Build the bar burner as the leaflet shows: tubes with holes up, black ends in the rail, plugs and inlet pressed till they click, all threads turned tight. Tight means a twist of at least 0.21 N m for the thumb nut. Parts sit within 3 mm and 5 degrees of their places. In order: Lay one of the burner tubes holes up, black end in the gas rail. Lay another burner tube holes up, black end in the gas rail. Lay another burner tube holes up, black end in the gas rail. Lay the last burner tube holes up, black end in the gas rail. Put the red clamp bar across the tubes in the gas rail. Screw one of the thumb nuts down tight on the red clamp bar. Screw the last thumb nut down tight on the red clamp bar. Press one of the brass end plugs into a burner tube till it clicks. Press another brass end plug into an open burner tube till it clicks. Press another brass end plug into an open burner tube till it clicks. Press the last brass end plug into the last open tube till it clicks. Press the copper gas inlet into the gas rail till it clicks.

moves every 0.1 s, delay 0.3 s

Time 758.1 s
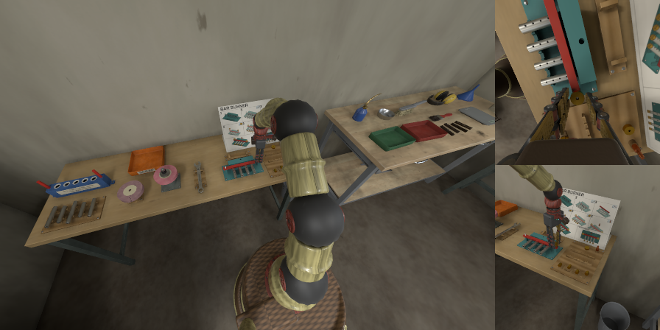C551 R518694421500600500474500597035e530563335

R501498498500447500489
R501498498500455500500
R500499499500465500500
R500498499500480500500
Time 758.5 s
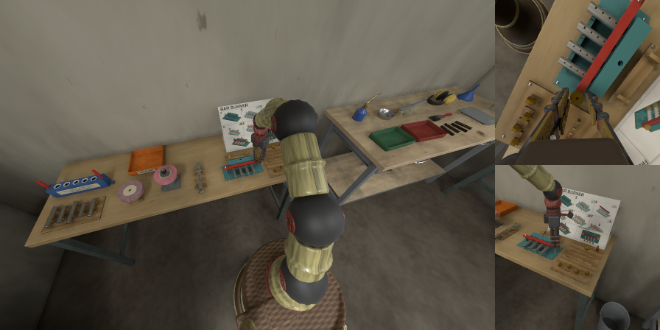C551 R518694421500600500411500546035e530563335

hold
hold
hold
R501498498500500499494
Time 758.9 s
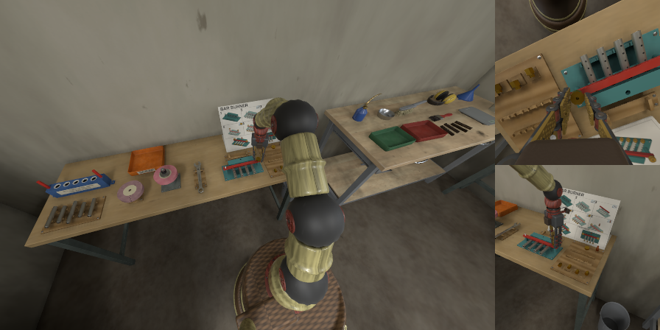C551 R518694421500600500400500505029e530563335

hold
hold
R501499498500514500500
R501499498500529500500
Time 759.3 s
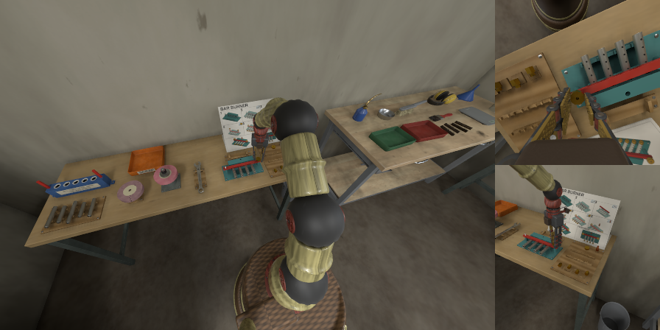C551 R518694421500600500400500505028e530563335

R501498499500542500500
R502498500500551500500
R502498499500555500500
R502498499500553500500
